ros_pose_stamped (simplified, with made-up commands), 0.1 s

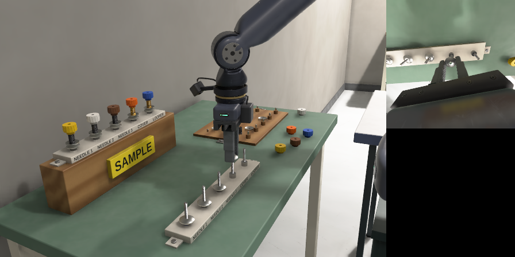R 447 257 74, 0 0 -100, 21 -98 0, 26. Base. Camera 123 930 410, 50 -80 -35, -86 -51 -5
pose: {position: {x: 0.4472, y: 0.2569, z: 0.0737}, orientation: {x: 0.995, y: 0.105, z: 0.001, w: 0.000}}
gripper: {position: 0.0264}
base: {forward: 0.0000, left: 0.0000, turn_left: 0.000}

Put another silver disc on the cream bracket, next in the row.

pose: {position: {x: 0.4471, y: 0.2553, z: 0.0740}, orientation: {x: 0.995, y: 0.105, z: 0.000, w: 0.001}}
gripper: {position: 0.0174}
base: {forward: -0.0001, left: 0.0000, turn_left: 0.000}
